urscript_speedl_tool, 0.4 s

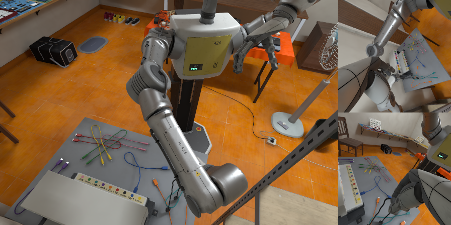R 61 638 248, -24 97 -7, -30 -1 95, 0, tips 19 45 123, 20 58 125, 7 48 68, -11 46 59. L 299 357 512, 11 86 -49, 99 -8 8, 104, tips 9 10 133, 25 -112 135, 7 -113 135, -11 -113 131. Base. Camera 923, 3 76 65, 100 -4 0

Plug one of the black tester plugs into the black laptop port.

speedl(in_tool([0.069, -0.003, -0.101, 0.14, 0.20, -0.47]), a=5) # right
rq_move(255) # right
set_thumb([0.000, 0.002, -0.005]) # right
set_index([0.000, -0.004, -0.006]) # right
set_middle([0.000, 0.000, 0.000]) # right
set_ring([0.000, 0.000, 0.000]) # right
speedl(in_tool([0.000, 0.000, 0.000, 0.00, 0.00, 0.00]), a=5) # left
rq_move(0) # left
set_thumb([0.000, 0.000, 0.000]) # left
set_index([0.000, 0.000, 0.000]) # left
set_middle([0.000, 0.000, 0.000]) # left
set_ring([0.000, 0.000, 0.000]) # left
set_base([0.000, 0.000, 0.000])
